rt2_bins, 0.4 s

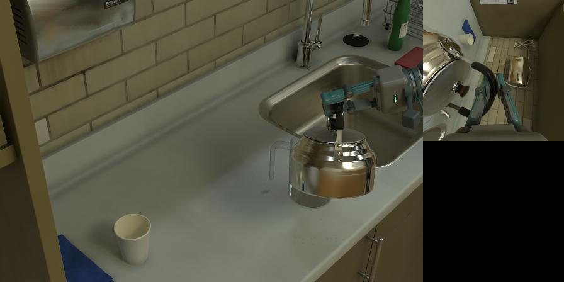R 456 606 351, 68 69 -26, 13 23 96, 11. Base. Camera -45 1420 954, 56 -57 -60, -71 -71 1

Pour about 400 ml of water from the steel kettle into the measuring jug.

0 128 128 128 128 128 128 255 128 128 128
